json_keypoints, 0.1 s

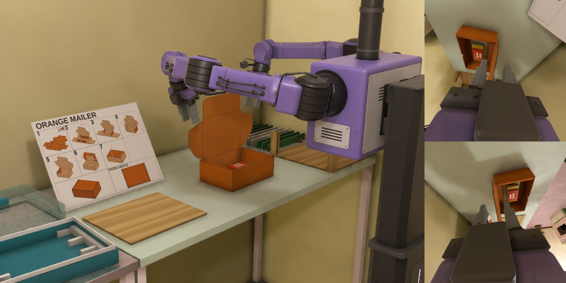R 623 -201 1061, 0 34 -94, -100 0 0, 38. L 622 128 1063, 0 -34 -94, 100 0 0, 37. Base. Camera -733 1466 1554, 65 -70 -29, -73 -69 1
{"right": {"points": [622.6, -242.3, 1174.1, 651.8, -201.3, 1061.4, 594.1, -201.3, 1061.3]}, "left": {"points": [622.5, 169.7, 1175.7, 650.9, 128.5, 1063.0, 593.9, 128.4, 1063.1]}, "base": [0.0, 0.0, 0.000]}

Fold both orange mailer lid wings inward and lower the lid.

{"right": {"points": [620.1, -232.4, 1144.7, 648.9, -191.0, 1032.4, 594.1, -190.5, 1031.9]}, "left": {"points": [621.6, 157.9, 1145.7, 650.5, 116.9, 1033.0, 593.5, 117.2, 1032.7]}}
